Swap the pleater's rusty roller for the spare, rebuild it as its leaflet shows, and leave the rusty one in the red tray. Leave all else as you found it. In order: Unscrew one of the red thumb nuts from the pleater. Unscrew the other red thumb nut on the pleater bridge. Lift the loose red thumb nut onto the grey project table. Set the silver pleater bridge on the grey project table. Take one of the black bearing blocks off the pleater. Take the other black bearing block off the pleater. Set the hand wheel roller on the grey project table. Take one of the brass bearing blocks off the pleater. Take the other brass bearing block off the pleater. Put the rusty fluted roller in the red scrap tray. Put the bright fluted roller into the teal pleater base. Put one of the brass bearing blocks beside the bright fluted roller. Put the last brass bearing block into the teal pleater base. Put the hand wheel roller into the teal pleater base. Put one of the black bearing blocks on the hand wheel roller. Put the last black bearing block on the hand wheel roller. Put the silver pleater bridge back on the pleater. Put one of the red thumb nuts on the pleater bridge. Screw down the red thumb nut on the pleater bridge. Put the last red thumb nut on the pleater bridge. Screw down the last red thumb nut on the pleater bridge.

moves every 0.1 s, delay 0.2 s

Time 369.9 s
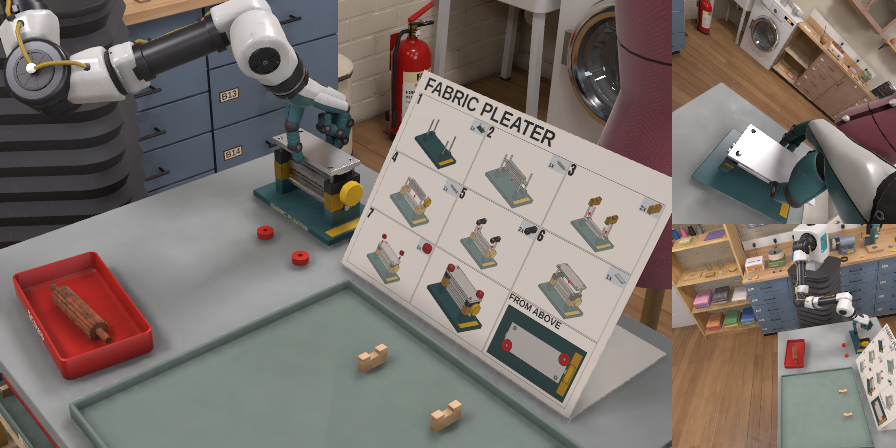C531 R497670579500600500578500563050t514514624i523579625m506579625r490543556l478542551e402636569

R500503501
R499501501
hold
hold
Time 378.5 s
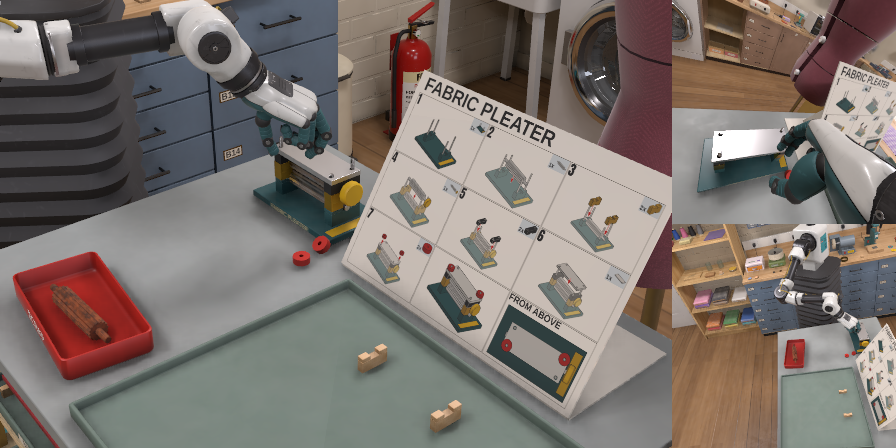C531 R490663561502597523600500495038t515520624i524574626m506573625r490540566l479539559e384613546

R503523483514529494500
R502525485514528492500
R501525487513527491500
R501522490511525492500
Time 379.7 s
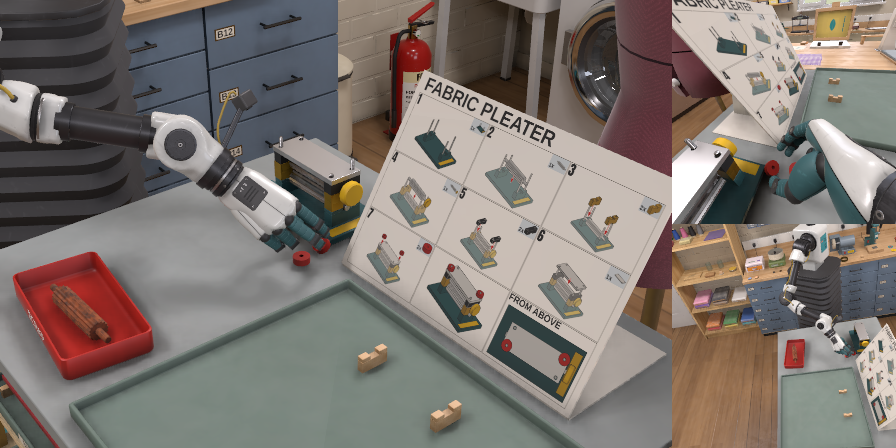C531 R495687546549577540563500422038t515520624i524574626m506573625r490540566l479539559e377636562

hold
hold
R504505504
R509511507500500499500
R510512508
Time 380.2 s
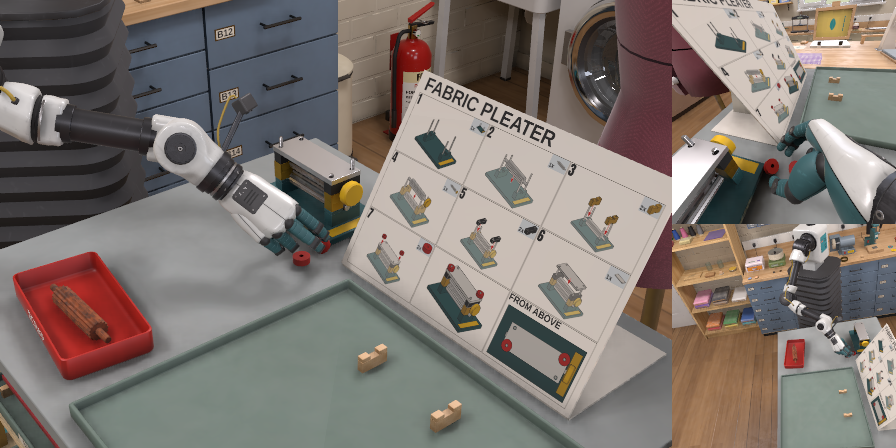C531 R495688546549578539563500422038t515520624i524574626m506573625r490540566l479539559e378638564

R508509507t500506500i500492499m500494500
R504504504500501501500t500512500i500486499m500488500
Rt500512500m500488500
R499499501500500500500t500501500i499500500m500499500
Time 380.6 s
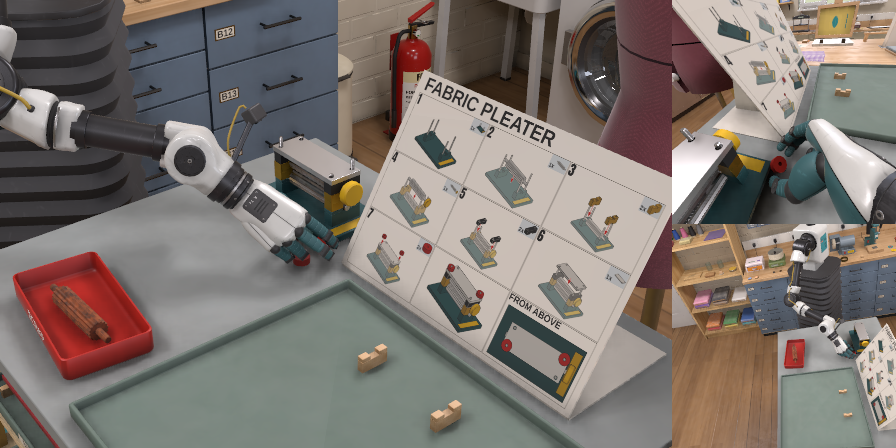C531 R499693549550577540563500422035t515522624i524572626m506572625r490540566l479539559e382641569

Rt500506498i499500499m500497498r500500499l500500499
Rt501513495i499496498m499494496r500500497l500500497
Rt501517495i499492498m499491497l501500497
Rt500509498i499496499m500494498r500500497
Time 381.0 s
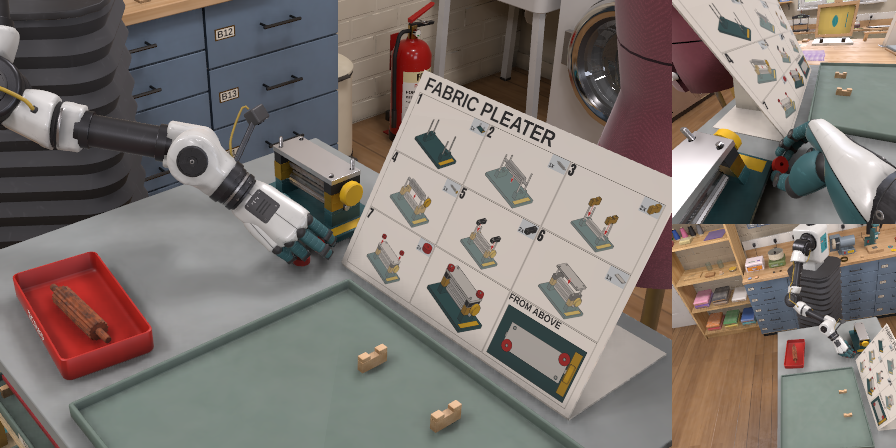C531 R499693549550577540562500422019t515530624i523563625m507565625r490540565l479539559e382642570

Ri499496499m500493498r500500497l501501498
Rt500510497l500500498
Rr500500497l500500498
R499498500t500510497l500500498
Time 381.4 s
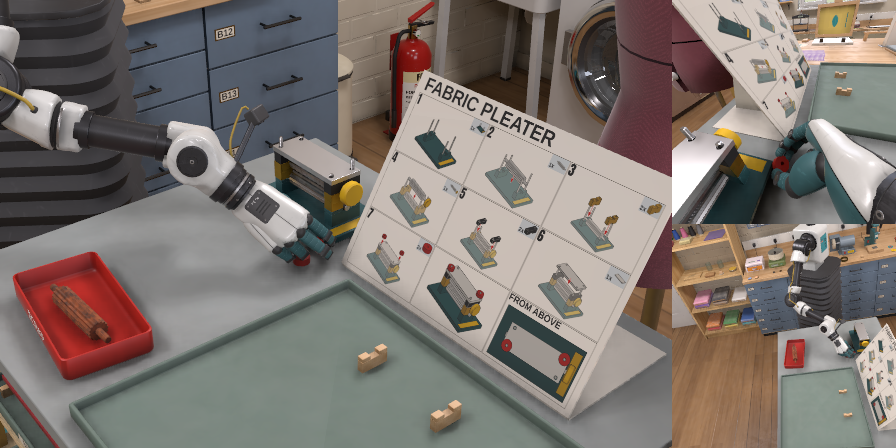C531 R499693549550577540562500422018t516531624i523562625m506564625r490540562l479540556e382642570

R496491498r500501497l500501498
R493483496
R493478497499497501500
R494477500497492503500r500501499l500501498
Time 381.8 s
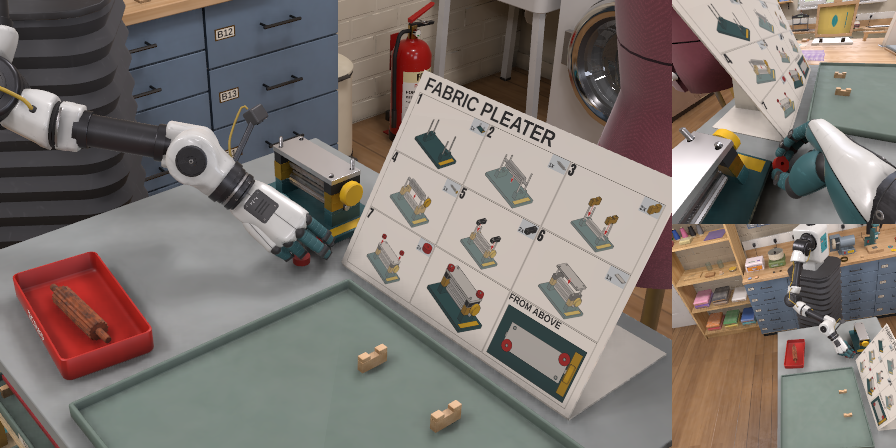C531 R498691548550577540562500422017t516531624i523562625m506564625r490540558l479540553e380639566

R497475504494486506500
R498473508491481509500
R498469511489478510500t500512497i499495499m500492497r499501499
R498466513487475509500t500514496i499494499
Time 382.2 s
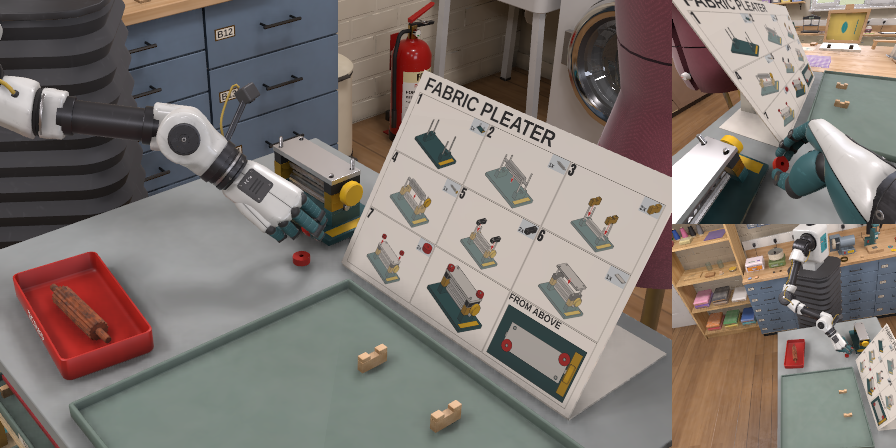C531 R495683548542581541571499429017t516531624i523562625m506564625r490541557l478541551e378633559

R497465513486474508500t500515495i499493498m500491496r500501499
R497467514486474507500t500516495i499492497m500490496r500501499
R496471520486473505500
R494478526487471503500
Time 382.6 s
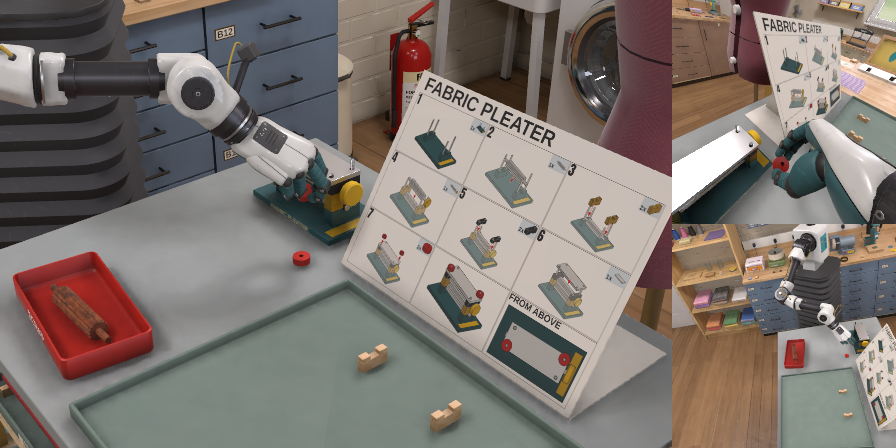C531 R493669553514593533593499462017t515531624i523561625m506564625r490542556l478542551e383617547

R492487533489471502500t500513496i499494499m499491497
R491494539491470501500t500512497i500495499m499492498
R490498542492470499500t500511497i500496499
R491498542492471498500t500512497i499495498m500492497
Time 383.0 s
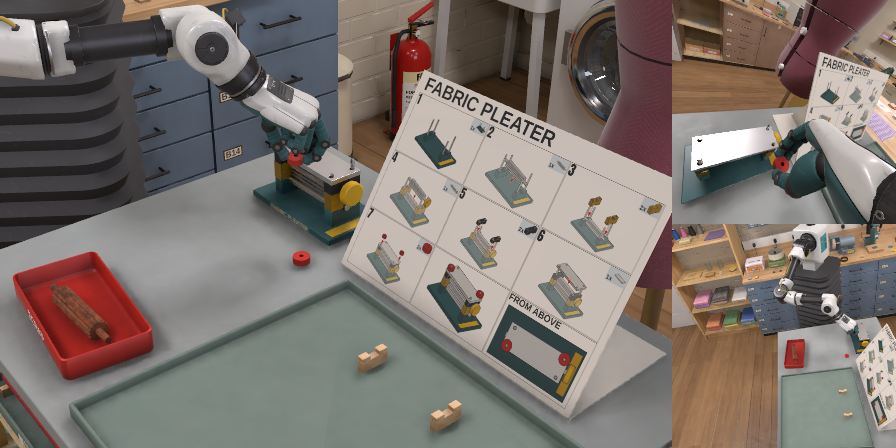C531 R490662562501598519600500498017t515531624i523561625m507564625r490543556l478542551e385614546

R491498540493473498500t500511497
R492499536494475498500i499496499
R493499529495479497500t500513496
R494499523497484497500t500512497
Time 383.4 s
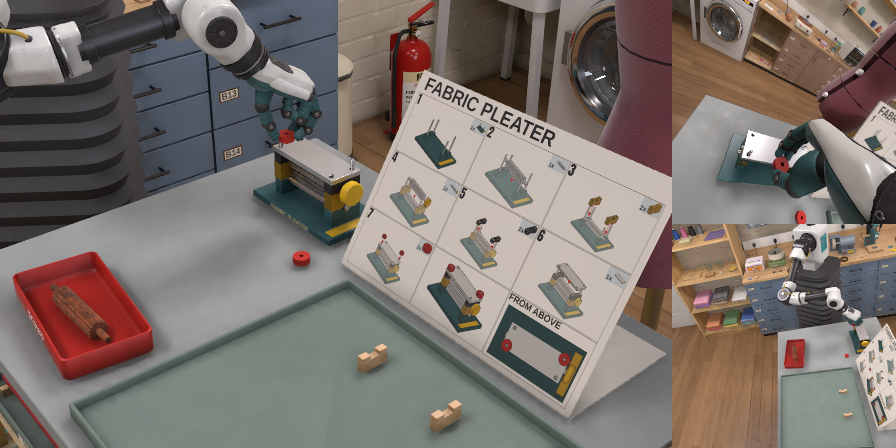C531 R486661579497600507592500540017t515530624i523561625m506564626r490543556l478542551e387623552

R496501515498490499500
R498503509499494500500
R499502505
hold
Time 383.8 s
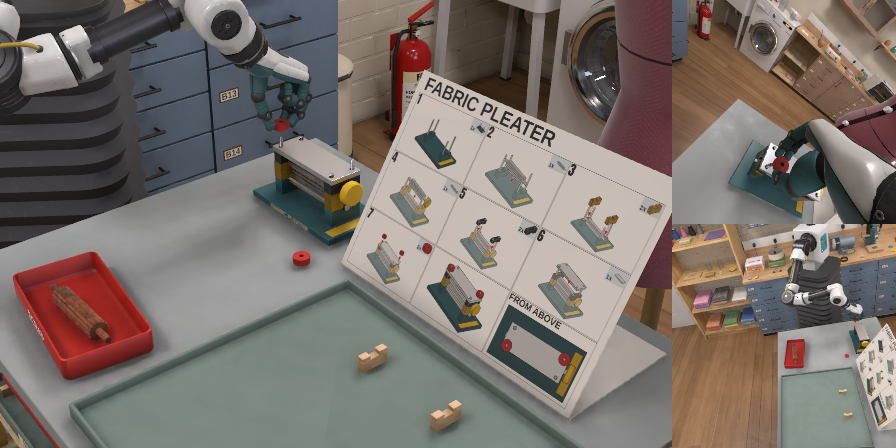C531 R483662588500600500578500562017t515530624i524561625m506564625r490543556l478542551e389630558

R500499501
hold
hold
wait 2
R501503501
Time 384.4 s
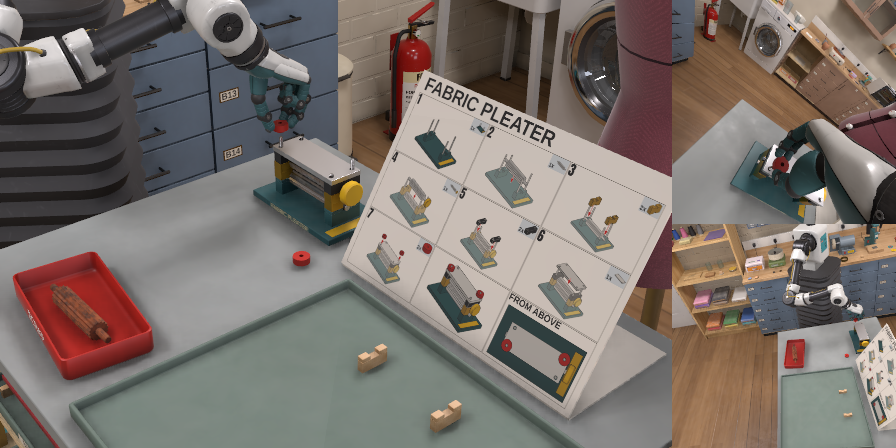C531 R483663589500600500578500563017t515530624i524561625m506564625r490543556l478542551e389630558

R501508502
R501509502500500501500
R500506501
R500502501
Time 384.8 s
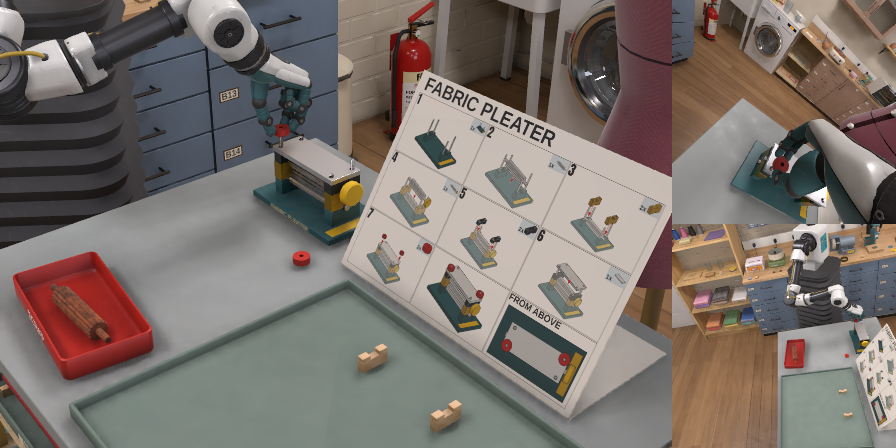C531 R483666589499600501578500563017t515530624i524561625m506564625r490543556l478542551e389633561

hold
R500499501
hold
R500499501
